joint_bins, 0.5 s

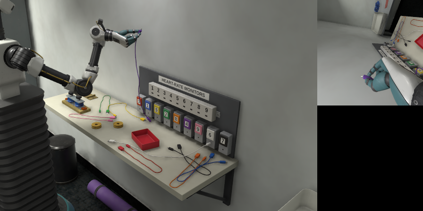R joints 46 25 106 -37 -87 157, 502 -517 1439, 83 -48 29, -27 -79 -55, 0, tips 15 38 124, 16 58 125, 7 45 63, -10 43 56, -22 41 51. Torso joints 445. Base. Camera -857 -1763 1829, 71 57 -41, 63 -78 1

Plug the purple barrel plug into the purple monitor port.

138 131 118 143 135 125 0 128 128 128 128 128 128 128 128 128 128 128 128 128 128 128 128 128 128 128
